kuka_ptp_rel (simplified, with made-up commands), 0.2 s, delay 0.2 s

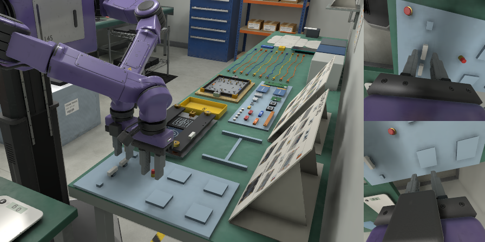R joints 92 27 64 65 -55 -80 -32, 612 -195 108, 0 0 -100, 100 0 0, 31. L joints 89 -7 60 74 -61 -72 11, 442 -96 56, 0 0 -100, 100 4 0, 31. Torso joints 826. Base. Camera 1000 -790 597, -41 80 -44, 88 48 4

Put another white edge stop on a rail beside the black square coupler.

L: PTP_REL {A1 -0.42, A2 -0.31, A3 -0.34, A4 -0.63, A5 -0.09, A6 0.38, A7 -0.35}
